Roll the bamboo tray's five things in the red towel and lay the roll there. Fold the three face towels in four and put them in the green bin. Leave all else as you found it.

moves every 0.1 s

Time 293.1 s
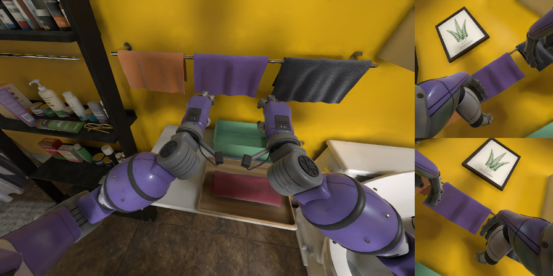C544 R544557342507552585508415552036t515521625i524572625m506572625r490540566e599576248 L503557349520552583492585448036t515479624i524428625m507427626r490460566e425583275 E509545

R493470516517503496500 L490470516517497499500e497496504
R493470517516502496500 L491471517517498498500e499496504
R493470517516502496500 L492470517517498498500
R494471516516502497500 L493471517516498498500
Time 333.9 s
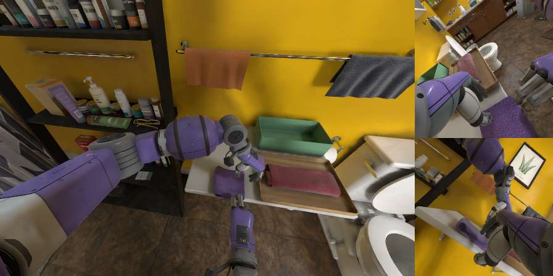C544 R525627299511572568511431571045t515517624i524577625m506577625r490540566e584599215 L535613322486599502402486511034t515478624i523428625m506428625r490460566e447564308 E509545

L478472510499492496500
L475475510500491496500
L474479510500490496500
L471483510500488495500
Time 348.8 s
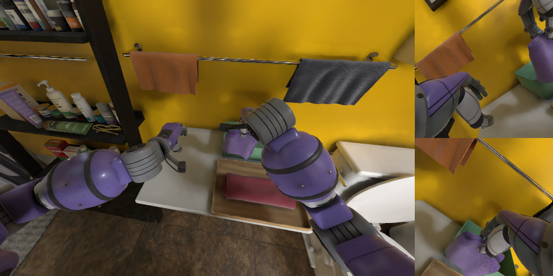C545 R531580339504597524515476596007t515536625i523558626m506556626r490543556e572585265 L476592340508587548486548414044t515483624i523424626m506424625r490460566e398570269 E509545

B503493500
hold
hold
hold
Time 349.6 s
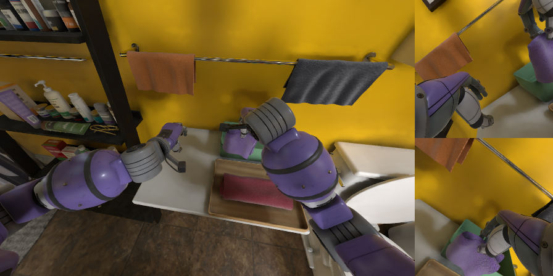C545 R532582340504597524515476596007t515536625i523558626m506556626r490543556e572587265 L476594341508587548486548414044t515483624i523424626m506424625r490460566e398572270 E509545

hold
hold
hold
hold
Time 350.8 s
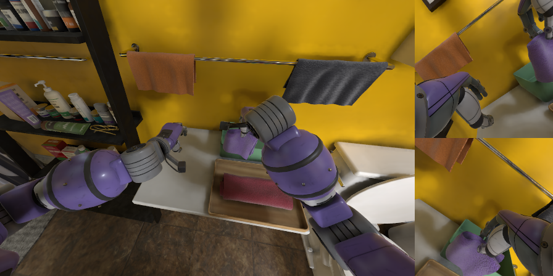C545 R532581340504597523515476596007t515536625i523558626m506556626r490543556e572586266 L476594341508587548486548414044t515483624i523424626m506424625r490460566e398572270 E509545

R503492511496500501500
R504491516494500501500
R505492521493500501500
R506495525492500501500m500491496e499478519
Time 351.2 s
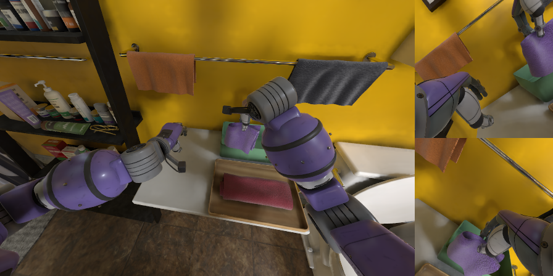C545 R534578346503599516516484597007t515536625i523558626m506556626r490543556e569581272 L476594341508587548486548414044t515483624i523424626m506424625r490460566e398572270 E509545

R506498527491500502500e503474520
R507502526492500502500e501477517
R506506523492500501500e500480514
R504512519493500501500e502484510
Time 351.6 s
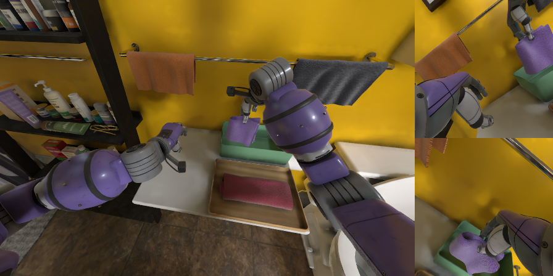C545 R536579356501600504516496599007t515535625i523557626m506556625r490543556e570571279 L476594341508587548486548414044t515483624i523424626m506424625r490460566e398572270 E509545

R503518514494500501500e501491505
R502524508495500501500
R501527505496500501500
R500530502496500501500
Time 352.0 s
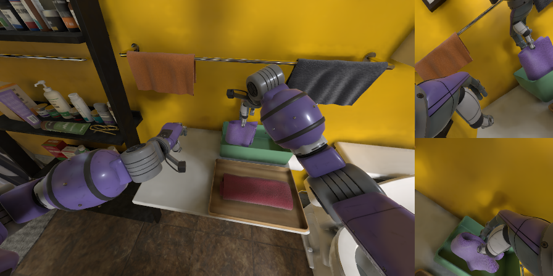C545 R537587360499600495516505599006t515535625i523557626m506556625r490543556e569570280 L476594341508587548486548414044t515483624i523424626m506424625r490460566e398572270 E509545

R500528502497500501500
R500527502497500500500
R501523503498500500500t502521492
R500519503
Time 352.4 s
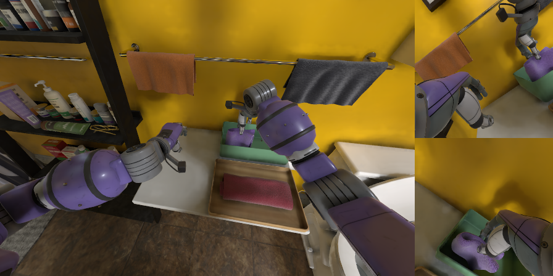C545 R537598361499600490516510598006t515535625i523557626m506556625r490543556e568573279 L476594341508587548486548414044t515483624i523424626m506424625r490460566e398572270 E509545

R501517504501500500500
R501514507503500500500
R502513510503500500500
R501512511504500499500
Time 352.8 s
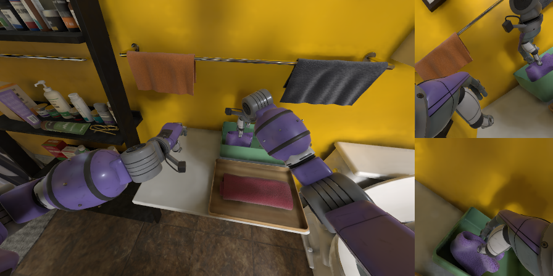C545 R537606364499600493516508598006t515535625i523557626m506556625r490543556e567574278 L476594341508587548486548414044t515483624i523424626m506424625r490460566e398572270 E509545

R502512511504500499500
R502512511505500499500
R502512511506500499500
R501513511506500499500
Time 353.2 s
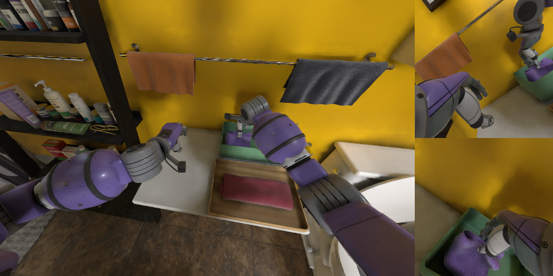C545 R538611369500600499516501599006t515535625i523557626m506556625r490543556e565575278 L476594341508587548486548414044t515483624i523424626m506424625r490460566e398572270 E509545

R502513511506500499500
R501511510506500499500
R501512509506500499500
R501512508506500500500
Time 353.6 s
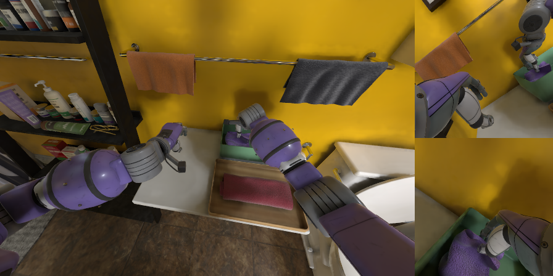C545 R539615373501600507516493599006t515536625i523558626m506556626r490543556e564577277 L476594341508587548486548414044t515483624i523424626m506424625r490460566e398572270 E509545

R502512507506500500500
R502510506505500499500
R501510506504500499500
R500509505504500499500
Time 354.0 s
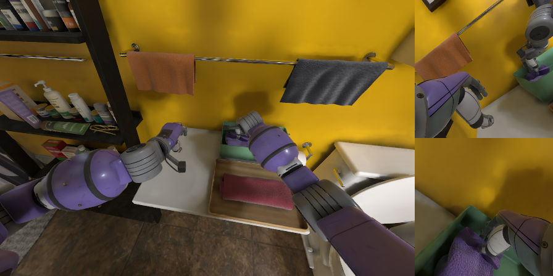C545 R539620377502599515515485598006t515536625i523558626m506556626r490543556e563579276 L476594341508587548486548414044t515483624i523424626m506424625r490460566e398572270 E509545

R500508504504500499500
R501505503
R501504502501500500500i499490496
hold
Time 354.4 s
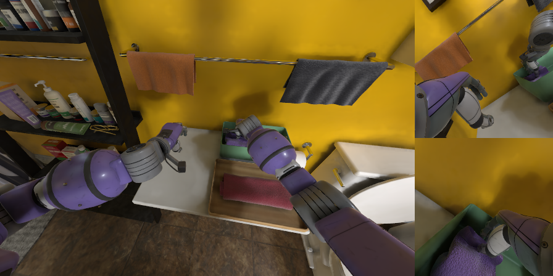C545 R540623379503598518515481597006t515536625i524558626m506557626r490543556e562579275 L476594341508587548486548414044t515483624i523424626m506424625r490460566e398572270 E509545

hold
hold
R500500500501500500500t501518494i498492497m500492496
R500499500t501507497i499498499m500499498r500498504
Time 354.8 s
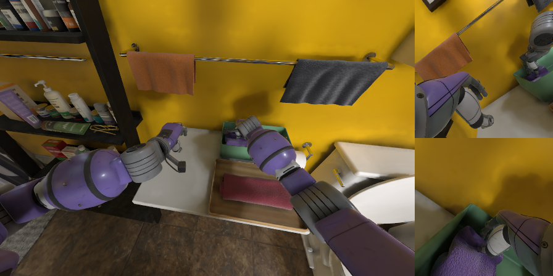C545 R540623379503598519515481597007t515536625i524558626m506557626r490543556e562580275 L476594341508587548486548414044t515483624i523424626m506424625r490460566e398572270 E509545

R500499499501500500500t500495499i499505499m500507499r500498508
R500498499502500500500t500491499i500507499m500509499r500500507
Rt500491500i500507500m500508500r500499506
R500498500501500500500m500506500
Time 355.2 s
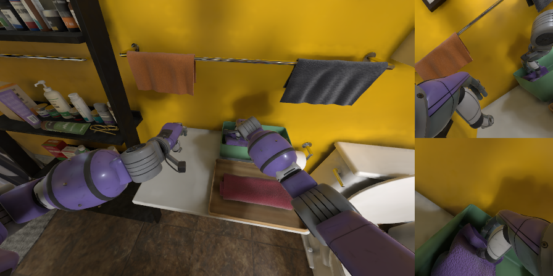C545 R540622378503598521515479597024t515528624i524566625m507566625r490541565e563580274 L476594341508587548486548414044t515483624i523424626m506424625r490460566e398572270 E509545

R500498500501500500500t500498500i500501500
Rm499503500
hold
hold
Rt500505499i500498499m500498499r500500499
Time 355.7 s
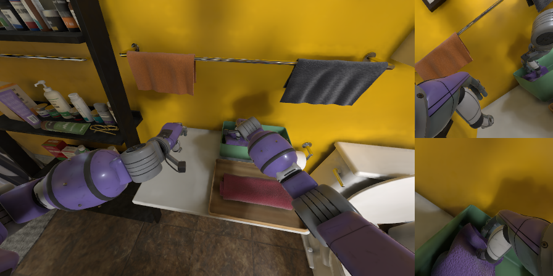C545 R540622378503598522515478596025t515527624i524566625m506568625r490540566e563581274 L476594341508587548486548414044t515483624i523424626m506424625r490460566e398572270 E509545

Rt501511498i499495499m500495499r500500497
Rt501512497i499495499m500494498
R500499500t500504499i500499500m500498499r500500499
R500497500501500499500t500492501i500506501m500505501r500500502
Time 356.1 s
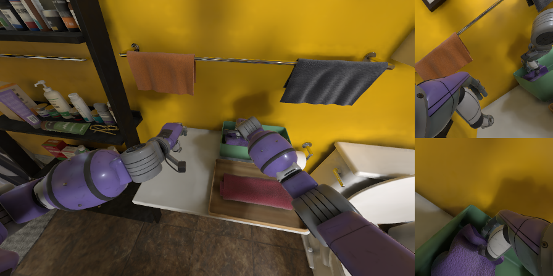C545 R540622378503598522515478596014t516535622i523563624m506564623r490540564e563581274 L476594341508587548486548414044t515483624i523424626m506424625r490460566e398572270 E509545

R500494500t499486502i501509501m501508502
R500493500t499487502i500508501m501507502r500500502
R500490501
R500488501t500497500m500502500e505495502
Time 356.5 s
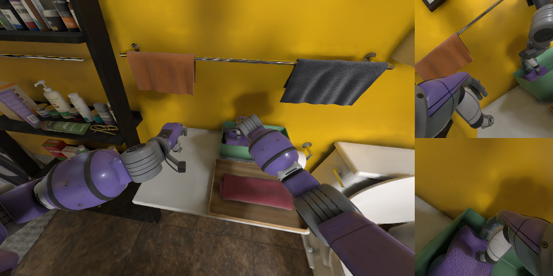C545 R540618379504597523515477596036t514521624i523572626m507572626r490540566e564580274 L476594341508587548486548414044t515483624i523424626m506424625r490460566e398572270 E509545

R500486499501500500500
R500485498
R500484495501500500500
R501482494
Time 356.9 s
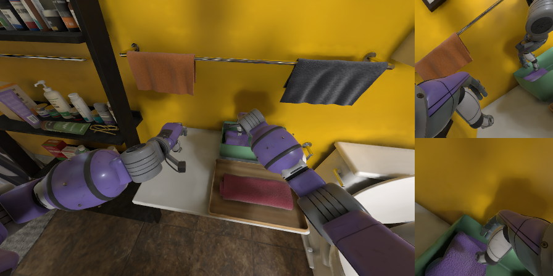C545 R540611377504597524515475596037t515521624i523572626m507573625r490540566e566579274 L476594341508587548486548414044t515483624i523424626m506424625r490460566e398572270 E509545

R501481491501500500500
R501480489501500500500
R501479487501500500500
R501480488501500500500
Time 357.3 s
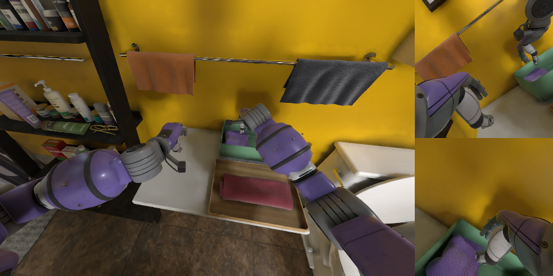C545 R540603373504596526515474595037t515521624i523572626m507573625r490540566e570580272 L476594341508587548486548414044t515483624i523424626m506424625r490460566e398572270 E509545

R501483490
R501486492501500500500
R500490494
R500494496
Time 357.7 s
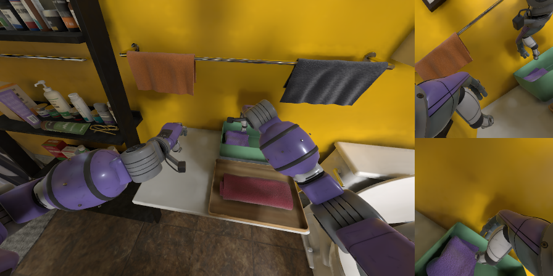C545 R540597369504596527515472595037t515521624i523572626m507573625r490540566e572580271 L476594341508587548486548414044t515483624i523424626m506424625r490460566e398572270 E509545

hold
hold
hold
R500501500499499500500t500505500i500494500m500495500
R500503499498497500500
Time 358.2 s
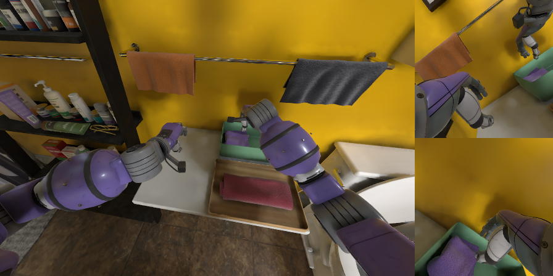C545 R541597369504596527515473595035t515522624i523571626m506572625r490540566e573580271 L476594341508587548486548414044t515483624i523424626m506424625r490460566e398572270 E509545

R501506499497495500500i500494500m500495500
R502509498495493500500t500504501i500494500m500495500
R502511497493490501500i500494500m500495500e510493501
R501513497492487501500t500504500i500494500m500495500
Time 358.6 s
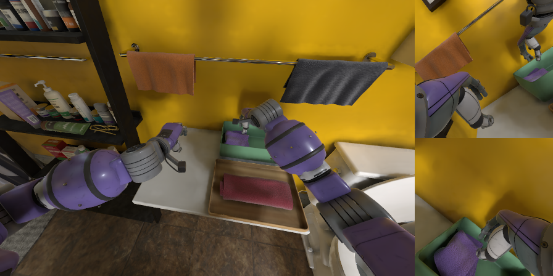C545 R541601368501598519502481598020t515528625i523562626m506564625r490540566e575579271 L476594341508587548486548414044t515483624i523424626m506424625r490460566e398572270 E509545

R502515497491486500500t500506500i500494500m500495500
R501515496491486500500t500506500i500495500m500495500
R501515496492487499500t500505500m500494500
R501515496493487499500t500504500m500498500
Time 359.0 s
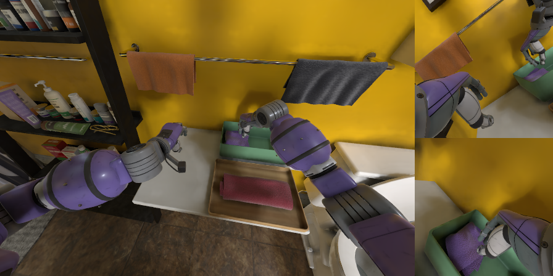C545 R541608366499600507483493598008t515534625i523556626m506557626r490540566e577576272 L476594341508587548486548414044t515483624i523424626m506424625r490460566e398572270 E509545

R501514496494487499500t500506498i500497499m500497499r500500499
R501515496495487499500t500503500i500499500m500499500r500500501
R500515496495488499500r500500501
R500515496495489499500i500501500
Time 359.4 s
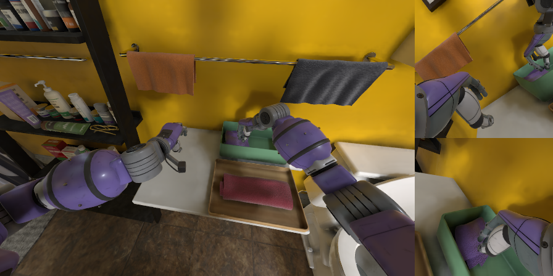C545 R542615364500600499465501594003t515538625i523555626m507556626r490540567e578575273 L476594341508587548486548414044t515483624i523424626m506424625r490460566e398572270 E509545

R499514496496489498500
R500513496497490498500
R500512497498492499500r500500499
R500512497498495499500
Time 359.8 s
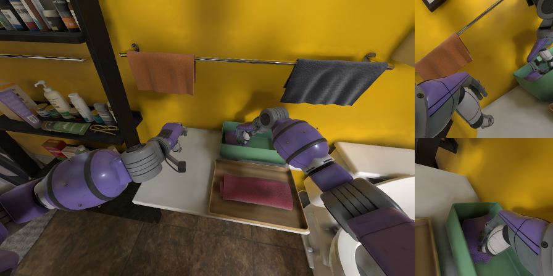C545 R542619362503600495454506588003t515538625i523556625m507556626r490540566e577574274 L476594341508587548486548414044t515483624i523424626m506424625r490460566e398572270 E509545

R499511498499497500500
R500510498499498500500
R500509499500498500500
R500508499
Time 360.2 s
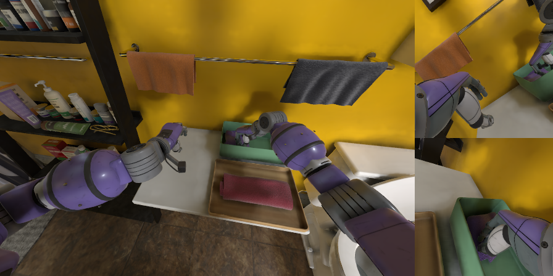C545 R542624362503600494450507586003t515538625i523556625m507556626r490540566e576575274 L476594341508587548486548414044t515483624i523424626m506424625r490460566e398572270 E509545

R500507499500499500500
R501506499
R500505500
R500503500
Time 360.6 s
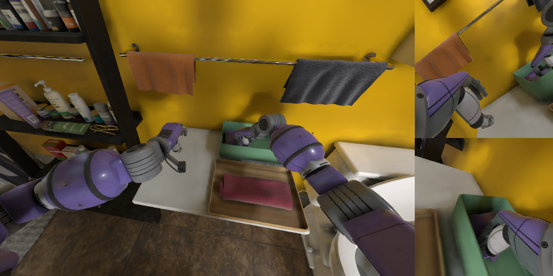C545 R542626361503600494449507586003t515538625i523556625m506556626r490540566e575576274 L476594341508587548486548414044t515483624i523424626m506424625r490460566e398572270 E509545

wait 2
R501501500500499500500
R501501501500498500500
R502501502500497500500
R503500503500496500500
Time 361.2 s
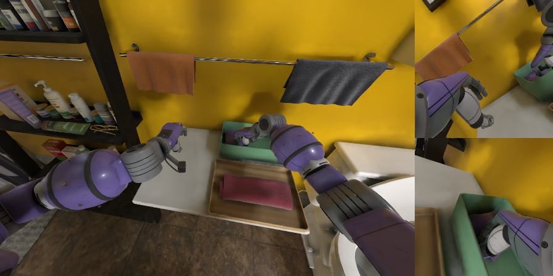C545 R542627362503600494447507585003t515538625i523556625m506555625r490540566e575575274 L476594341508587548486548414044t515483624i523424626m506424625r490460566e398572270 E509545

R504500504500496500500
R504500505500496500500
R503501505500496500500
R503501504500495500500m499501500
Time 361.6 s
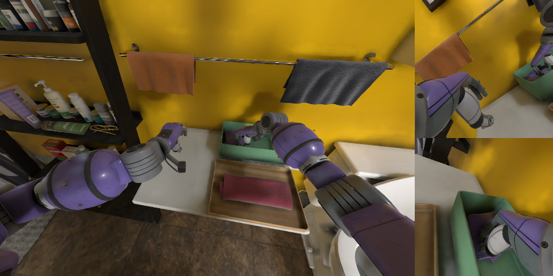C545 R543626363504600494443507582003t515538625i523556625m506555625r490540566e574573276 L476594341508587548486548414044t515483624i523424626m506424625r490460566e398572270 E509545

R503500504500495500500
R504500504500496500500
R504500504500496500500m500502501
R504500504500496500500
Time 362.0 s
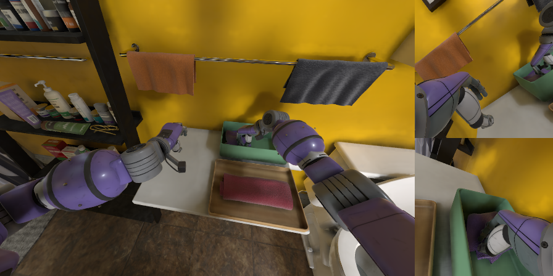C545 R545627365504600495437507577003t515538625i523556625m506555625r490540566e572571278 L476594341508587548486548414044t515483624i523424626m506424625r490460566e398572270 E509545

R503500505500496500500
R503501504500496500500m501502501
R504500504500496500500
R503500504500496500500
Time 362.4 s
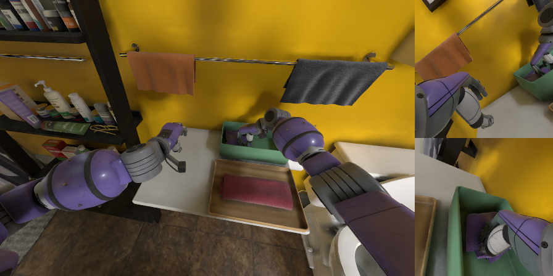C545 R546626367504600495432507573003t515538625i523556625m506555625r490540566e570568281 L476594341508587548486548414044t515483624i523424626m506424625r490460566e398572270 E509545

R502500503500497500500m500502501
R502500502500498499500
hold
Rm500502501
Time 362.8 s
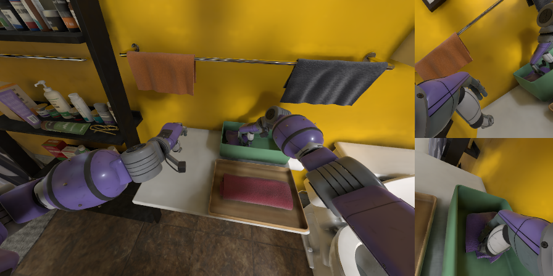C545 R547626367505600495430507571003t515538625i523556625m506556625r490540566e568566282 L476594341508587548486548414044t515483624i523424626m506424625r490460566e398572270 E509545

hold
R500501500
hold
R499501499
R499501499500502500500
R498501497500503500500
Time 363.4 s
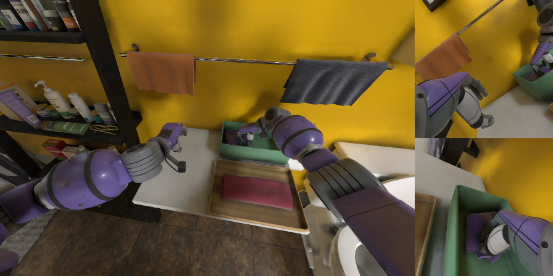C545 R547626367505600495431507572003t515538625i523556625m506556625r490540566e569567282 L476594341508587548486548414044t515483624i523424626m506424625r490460566e398572270 E509545

R496501496500504501500
R496501495500505500500
R495501494500505500500m500501500
R495500494500505500500
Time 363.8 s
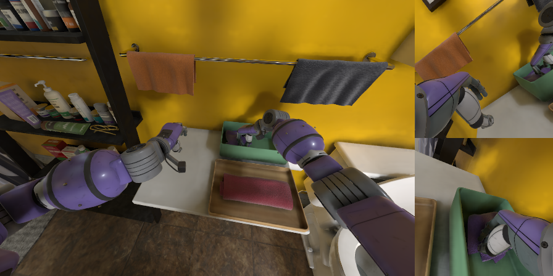C545 R545627365505600495436507577004t515538625i523556625m506557625r490540566e572571279 L476594341508587548486548414044t515483624i523424626m506424625r490460566e398572270 E509545

R495500494500505501500
R495500495500505500500
R496501496500505500500m500499500
R498500497500504500500
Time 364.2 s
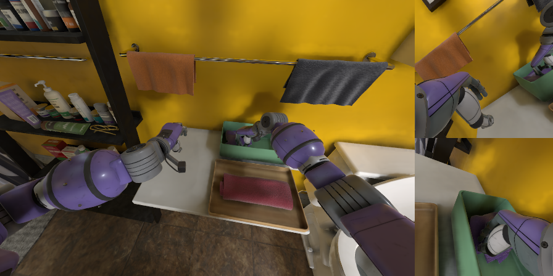C545 R543627363504600495442507581004t515538625i523556625m506557625r490540566e574574276 L476594341508587548486548414044t515483624i523424626m506424625r490460566e398572270 E509545

R498500498
R499500499500501500500
hold
hold
Rt500498500i500502500m500502500
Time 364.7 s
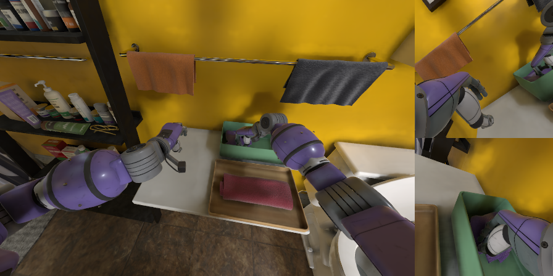C545 R543627362504600495443507582003t515538625i523556625m506556625r490540566e574574275 L476594341508587548486548414044t515483624i523424626m506424625r490460566e398572270 E509545

R500499500500499500500t500492500i500508500m500508500
R500496500500497500500t500491500i500509500m500509500
R500494500500496500500
R501493500499496500500
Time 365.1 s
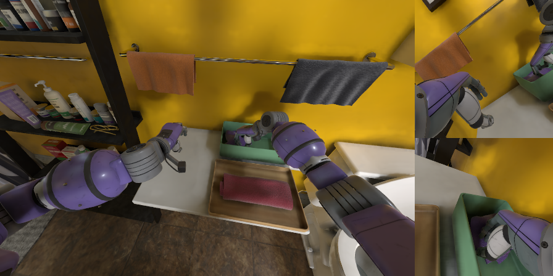C545 R543625362504600495440507580020t515530625i523564625m506565625r490540566e574574275 L476594341508587548486548414044t515483624i523424626m506424625r490460566e398572270 E509545

R501493500499496500500
R501491500500494500500
R501491500500492500500
R502490500500490500500
